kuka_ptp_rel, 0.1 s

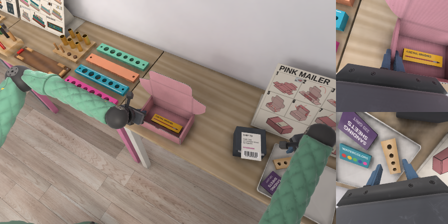R joints 97 40 -92 44 92 -95 -135, 1016 -562 59, 1 0 -100, 66 75 0, 55. L joints 95 35 -91 114 54 -90 89, 806 64 52, 63 12 -76, 18 -98 -1, 9. Torso joints 445. Base. Camera 502 -427 959, 36 37 -86, 64 -76 -7

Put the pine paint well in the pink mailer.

R: PTP_REL {A1 -0.34, A2 0.10, A3 0.09, A4 0.26, A5 -0.07, A6 0.28, A7 0.17}
L: GRIP(6.4)
